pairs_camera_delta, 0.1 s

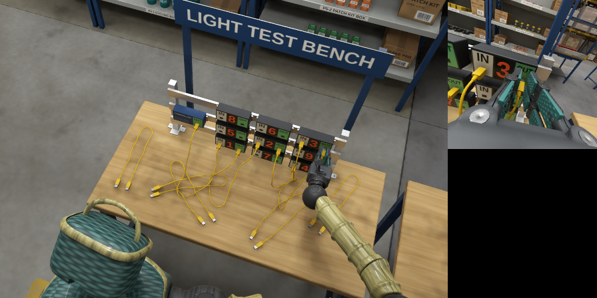R 383 23 1744, 29 -63 72, 95 29 -12, 15. Base. Camera 2591, 3 -54 -84

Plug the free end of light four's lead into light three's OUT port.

position x=+3 y=-6 z=+3 rotation rx=+0.4 ry=+0.2 rz=+0.0 grip=-15 | base forward=+0 left=+0 turn_left=+0.0
